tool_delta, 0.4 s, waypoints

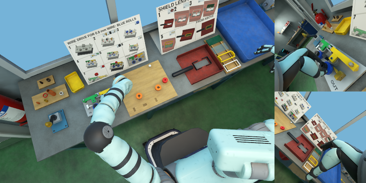R 544 620 334, 0 100 0, -42 0 91, 81, tips 13 -10 103, 18 89 104, 3 89 105. L -159 863 223, 0 100 0, 92 0 39, 9, tips 13 -25 104, 13 -56 105, 6 -37 60. Base. Camera 966, 0 95 31, 100 0 0

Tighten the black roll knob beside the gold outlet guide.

R501499500 L500500500499500588491t501484495i502514496m500500497 B500500500
